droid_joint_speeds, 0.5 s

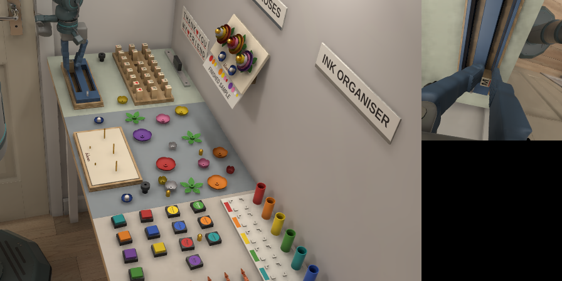R joints -16 42 123 1 15 -60, 451 123 899, -1 0 -100, -96 27 1, 17. Torso joints 301. Base. Camera -222 -1349 1886, 54 57 -62, 79 -60 13

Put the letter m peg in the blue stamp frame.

[-0.01, 0.01, 0.00, -0.01, 0.00, 0.02, 0.65, 0.000, 0.000, 0.000, 0.000]
